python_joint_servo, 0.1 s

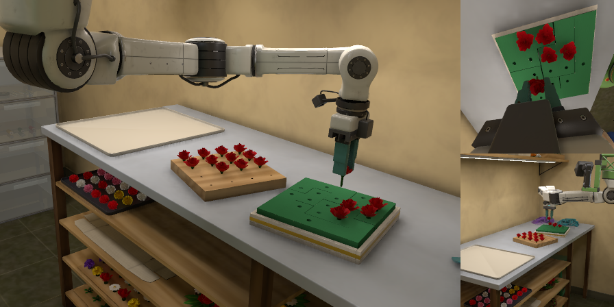R joints -13 83 83 68 -81 -94 28, 866 -237 124, -1 0 -100, -99 -14 1, 29. Torso joints 332. Base. Camera 9 -755 484, 66 67 -33, 73 -69 4
arm.servo_j([-0.223, 1.447, 1.447, 1.182, -1.413, -1.644, 0.483])
arm.gripper.move(0.029)
torso.move(0.332)
base.move(0.000, 0.000, 0.000)

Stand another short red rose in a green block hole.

arm.servo_j([-0.138, 1.433, 1.439, 1.066, -1.387, -1.618, 0.478])
arm.gripper.move(0.028)
